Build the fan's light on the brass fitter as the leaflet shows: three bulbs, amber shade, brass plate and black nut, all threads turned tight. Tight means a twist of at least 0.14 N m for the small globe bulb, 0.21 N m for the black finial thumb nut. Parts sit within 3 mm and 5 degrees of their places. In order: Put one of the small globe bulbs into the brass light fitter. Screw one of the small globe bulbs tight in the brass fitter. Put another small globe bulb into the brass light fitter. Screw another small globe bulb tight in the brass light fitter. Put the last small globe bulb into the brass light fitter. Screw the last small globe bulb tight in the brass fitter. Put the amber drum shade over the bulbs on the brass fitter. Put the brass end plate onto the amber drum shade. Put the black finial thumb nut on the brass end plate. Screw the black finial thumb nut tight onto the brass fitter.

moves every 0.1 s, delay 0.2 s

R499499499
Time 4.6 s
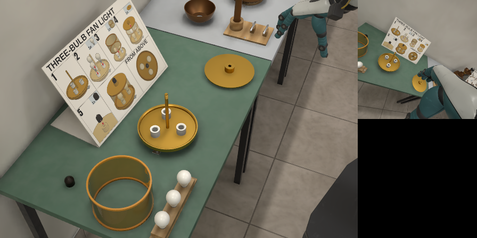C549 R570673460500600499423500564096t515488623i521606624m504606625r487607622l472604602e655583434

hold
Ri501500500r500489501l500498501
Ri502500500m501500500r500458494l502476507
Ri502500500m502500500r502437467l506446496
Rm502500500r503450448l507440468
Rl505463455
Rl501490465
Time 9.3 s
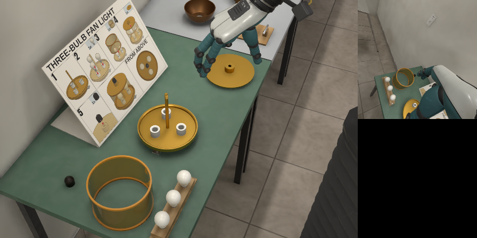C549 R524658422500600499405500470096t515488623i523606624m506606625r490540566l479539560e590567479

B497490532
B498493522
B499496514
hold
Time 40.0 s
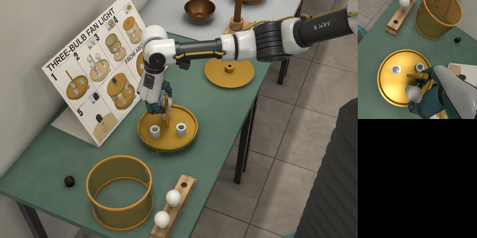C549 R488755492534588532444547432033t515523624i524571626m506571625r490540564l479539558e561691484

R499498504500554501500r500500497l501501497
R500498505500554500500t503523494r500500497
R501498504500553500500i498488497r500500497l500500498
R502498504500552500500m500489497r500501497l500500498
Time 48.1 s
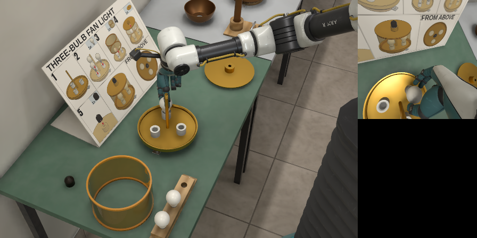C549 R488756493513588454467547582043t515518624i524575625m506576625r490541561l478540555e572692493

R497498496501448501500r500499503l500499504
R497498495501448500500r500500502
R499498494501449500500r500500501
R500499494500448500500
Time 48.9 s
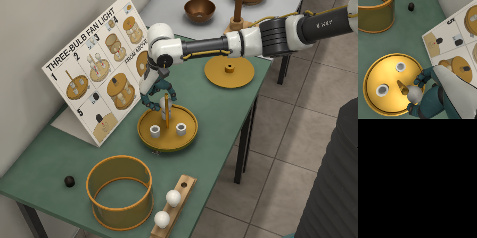C549 R487756492546588511417547470043t515518624i523576625m507576625r490540566l478539560e563691486

R505498496500451500500
R503498497500471500500
hold
hold
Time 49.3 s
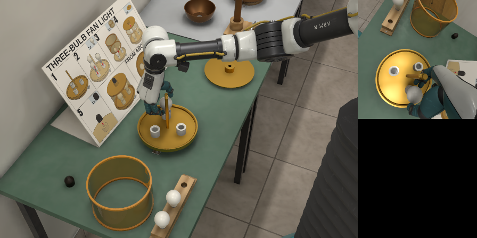C549 R487756491530588536452547426043t515518624i523576625m507576625r490540566l478539560e561691483

Rt500502500i500498500m500497500
R501498500500500500500t500505500i500495500m500495500
Rm500495500
Rt500500501i500495500m500495500
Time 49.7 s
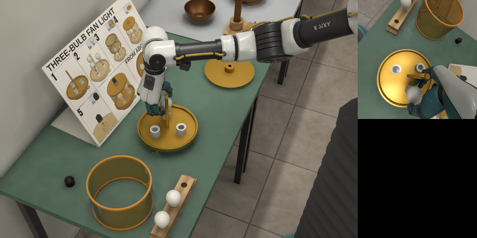C549 R487756492529588536453547425039t515519624i523574625m507573625r490540566l478539560e560691482

Rt500499500i500498500m500499500
R501498499501504500500t501511498i500496499m500495498r500500499l501500499
R500498501501523500500t502524494i499491498m499491496r500500497l501500497
R499498503500543500500t503531490i499487496m499486494
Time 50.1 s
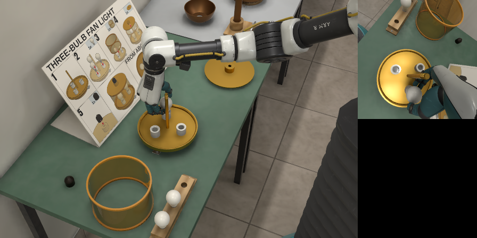C549 R487756491530588536451547426036t515520624i523571625m507570626r490540566l478539559e560691482

R499498504499553501500t503530491m499487495r500500497l501500497
R500498504500553501500i498485496m500485495r500500497l501501497
R500498504500553500500
R501498504500554500500t504529491r500500497l500500498
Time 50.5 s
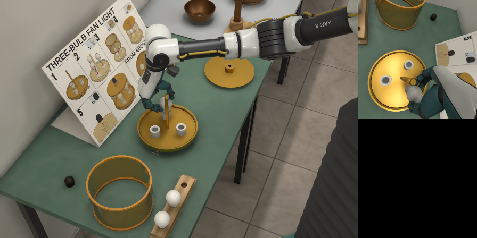C549 R487756492546588509415547474032t514522624i524570625m506570625r490540562l479539555e564691487

R502498504500554500500l500500498
R503498504500554500500r500501497l500500498
R504498503500553500500
R505498502500553500500
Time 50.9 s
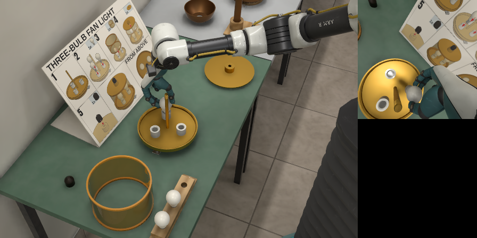C549 R487756493539588473422547541033t515522624i523570625m507570625r490540559l479540553e569692491

R505498501500554500500r500501498l500501499
R505498500500554500500
R506498500500551500500
R506498499500546499500t508529491r499502499l500501499
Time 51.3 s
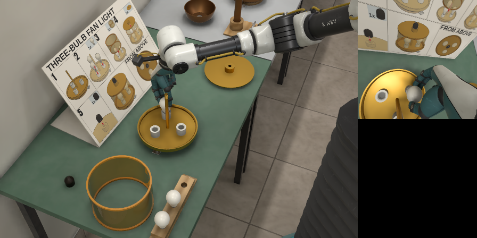C549 R488756493509588454472547584032t512522624i524570625m507571625r490542556l479540551e573693493

R506498498500541499500
R505498497499541500500
R505498497499541500500t513529491m498483494
R504498496499540499500
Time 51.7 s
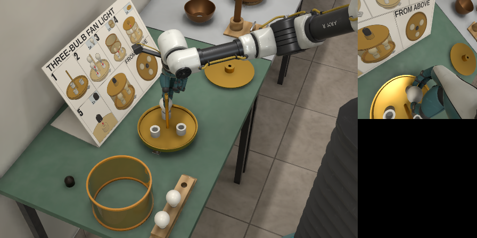C549 R488756493480588458527547584031t508523623i525569625m507570625r490543556l478542551e574694492

R502499496499532499500t517529491m499485494
R499499498499517500500i497486496m500488496
hold
Rt519528491
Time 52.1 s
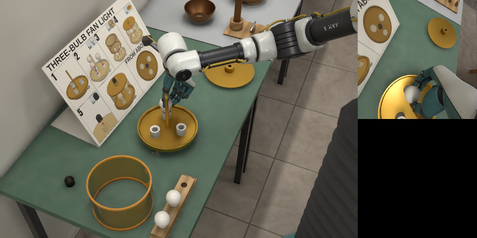C549 R490755493465588470560546565027t507525623i524569625m506566624r490543556l478542551e573695490

hold
Rt511514497i499493498m500495498
Rt499500500i500499500m500500499
Rt500498500i500502500m500502500
Rt501496500i500504500m500504500
R498494499t505490500i500511500m500511501r500499502l500499501
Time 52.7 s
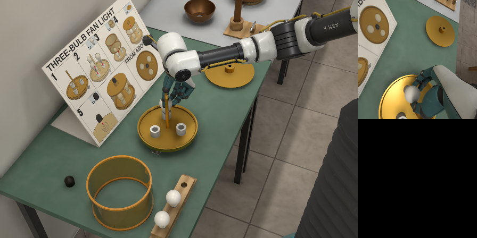C549 R490755493465588470560546565029t505524623i524569625m505567624r490543556l478542551e572695490

R499484498t508485500i500516500m501517500r501496504l501498505
R505479500t507489501i500509501m501515501r500499505l500499504
R513484503500499500500t504495501m501506500r500499503l500499503
R521492502500497499500t502500501m500499500r500501504l500499504
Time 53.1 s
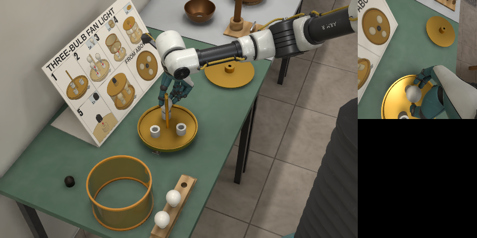C549 R489751493464588470560547565059t513510624i524584625m506584625r490540560l478540554e573693493

R528500498500495499500l501499504
R528504489500492499500t501501500r500501503l501500504
R522506477500488498500r500500502
R511505462500484498500
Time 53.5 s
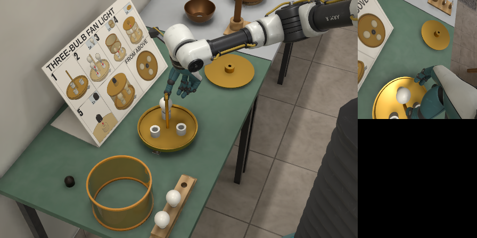C549 R498750493466589468557546568059t514510624i524583626m506584625r490541563l479539558e581686504

R502505449500481499500r500499501
R495503441500479500500r500499501
R491502438500478500500
R489500438500477500500
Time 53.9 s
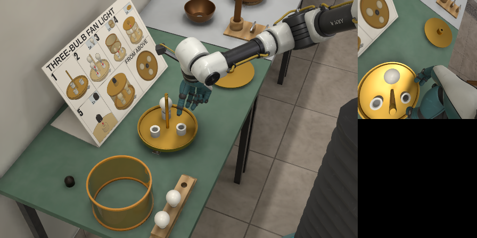C549 R503753476476589461540545580058t515510624i524583626m506583625r490541565l479539560e583701490

R488498438500476500500
R488497439500475501500
R489496439500473501500
R490495440500471501500
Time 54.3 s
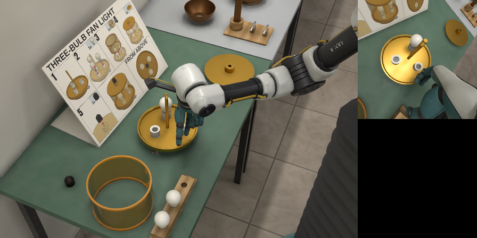C549 R499753450491589455510546588058t515510624i524583626m506583625r490540566l479539560e579712461

R490494439499470501500
R491495445499472501500
R493499455499476501500
R496504470499484500500
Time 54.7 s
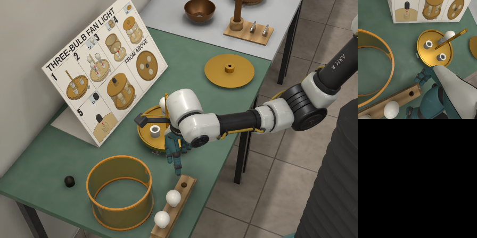C549 R495751424510588454473547584058t515510624i524583626m506583625r490540566l479539560e575712438

R499510485500492500500
R501510495500497501500
R502506499
hold
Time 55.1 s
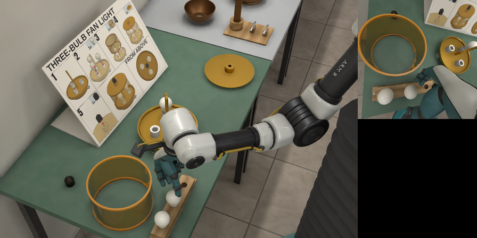C549 R493754414519588457456547577058t515510624i524583626m506583625r490540566l479539560e574711432

hold
hold
R501502500t500505500i499496499m500495500
R502507501
R502511501t500505500i500495500m500495500
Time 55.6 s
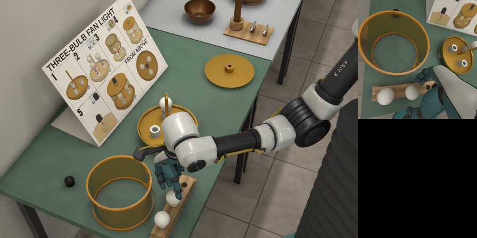C549 R493755414518588457456547577058t515510624i524583626m506583625r490540566l479539560e575712432

R501512500t500504500i500495500m500495500
R501511500t500504500i500495500m500495500
R501509499500500500500t500504500i500495500m500496500
R502505499t500504500i500495500m500496500
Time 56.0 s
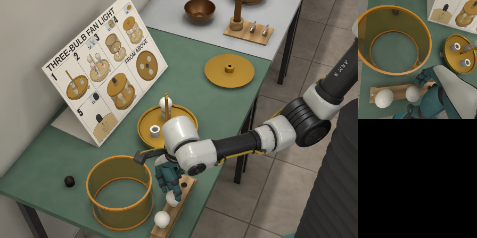C549 R493761414519588457456547577045t515516624i524576625m506576625r490540566l479539560e575712433

Rt500504500i500495500m500496500
R501499500t500504500i500495500m500496500
Rt500499500i500495500m500501500
R501498500t500505499i500499499m500499499
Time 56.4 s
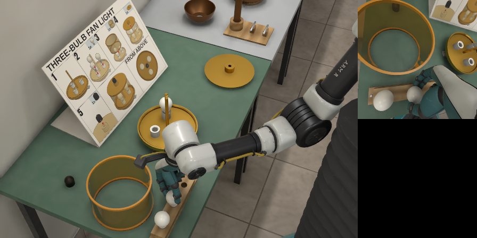C549 R494763414519588457456547577036t515520625i524570625m506571625r490540566l479539560e575712433

R501497500t501514498i499496499m500495499r500500498l500500498
R501489500t502520496i499494498m500492498r500500497
R501480499t501517496i499492498l501500497
R501473500500498500500t501517496i499490498m500490497r500500497
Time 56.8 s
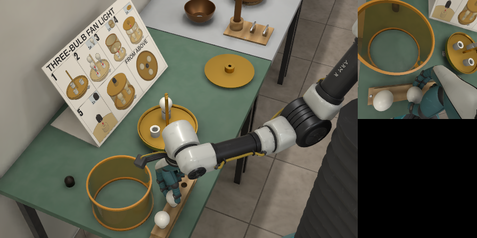C549 R494763414519588457456547577034t515522624i524570625m506571625r490540565l479539559e575712433

R501472501500493500500t501517496r500500497l501501497
R501474506500482500500t501518496i499489498m500489497r500500497
R501478510500469499500r500500497l500500498
R501481517500457499500t502519495r500501497l500500498
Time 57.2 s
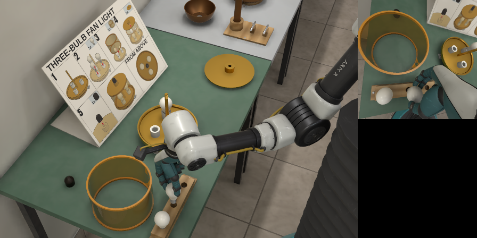C549 R494752415522588458450547573033t515522624i524570625m506571625r490540561l479540555e574712434

R502484520501449499500t502520495l500500498
R502487522501445499500r499501498l500501498
R502489522501444499500
R501490524501444500500
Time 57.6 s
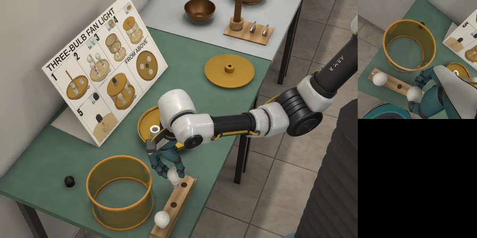C549 R495746423544588481417547529033t515522624i524569625m507571625r491541558l479540553e570710444

R501492524501444500500r500501499l500501499
R500493526500443500500
R497494528500444500500
R494496531501444500500
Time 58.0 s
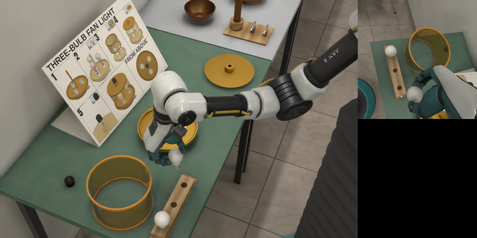C549 R495742435544588521423548459033t515522624i524569625m507571625r490542556l478541552e566707454

R491497534501445500500
R488499535500447500500
R486499536499448500500
R487501536499449499500
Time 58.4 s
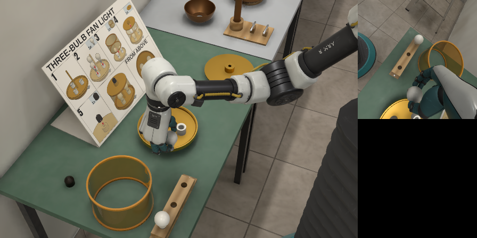C549 R490742450515587547476549416033t515522624i524569625m507571625r490542556l478542551e561702461

R489500536500450499500
R492502534500450499500
R495502530500449499500
R498504524500449499500
